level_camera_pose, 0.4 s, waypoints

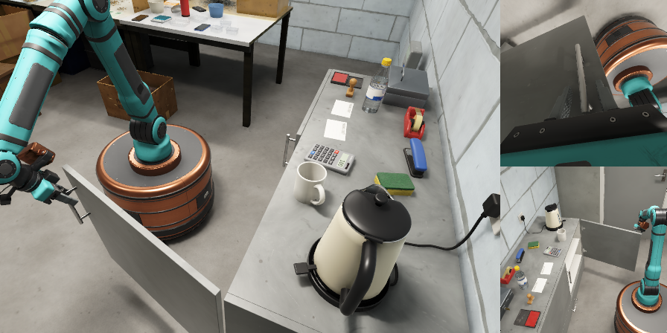R -548 701 611, 33 88 34, -71 0 70, 44. Camera 1436, 2 67 74, 100 -3 0
R363675403533588534429500570044

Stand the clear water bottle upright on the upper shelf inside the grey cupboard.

R362641401536588530436500577044
